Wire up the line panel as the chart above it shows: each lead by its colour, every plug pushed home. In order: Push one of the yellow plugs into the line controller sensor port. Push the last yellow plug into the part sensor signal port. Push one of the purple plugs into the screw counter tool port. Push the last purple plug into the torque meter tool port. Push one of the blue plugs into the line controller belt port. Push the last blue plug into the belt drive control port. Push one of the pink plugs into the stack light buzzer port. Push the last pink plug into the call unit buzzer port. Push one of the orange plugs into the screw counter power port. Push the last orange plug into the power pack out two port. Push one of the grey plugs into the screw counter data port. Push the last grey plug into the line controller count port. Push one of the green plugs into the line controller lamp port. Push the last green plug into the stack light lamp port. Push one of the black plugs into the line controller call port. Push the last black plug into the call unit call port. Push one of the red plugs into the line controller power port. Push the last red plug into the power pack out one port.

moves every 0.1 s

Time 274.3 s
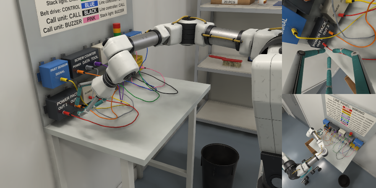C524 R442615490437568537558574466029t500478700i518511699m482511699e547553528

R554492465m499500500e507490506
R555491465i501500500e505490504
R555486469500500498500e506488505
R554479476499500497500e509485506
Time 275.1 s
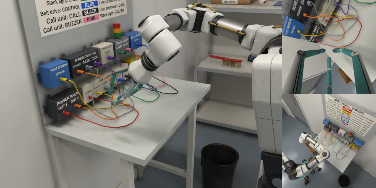C524 R476599481440572535562569464030t500478700i519511699m482511699e556542535

R523459519497500495500
R519464516498500495500
R515471513498500496500
R511477509
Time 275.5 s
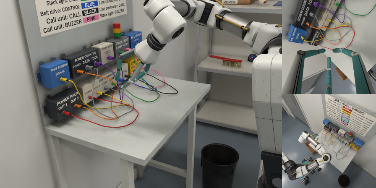C524 R481589487443575533565566462030t500478700i519511699m482511699e565537540

R507486506499500498500
hold
hold
hold
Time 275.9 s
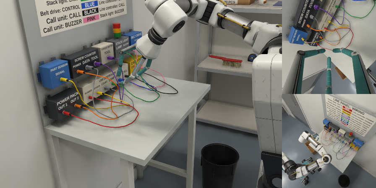C524 R483586488444577532566564462030t500478700i519511699m482511699e568535541

hold
hold
hold
hold
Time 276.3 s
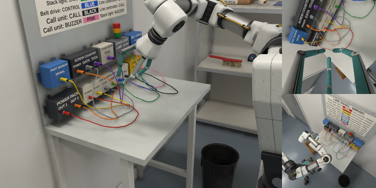C524 R483586488444577532567564462030t500478700i519511699m482511699e568535541

hold
hold
hold
hold
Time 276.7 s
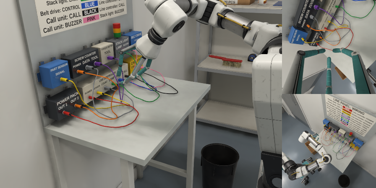C524 R483586488444577532567564462030t500478700i519511699m482511699e568535541

done
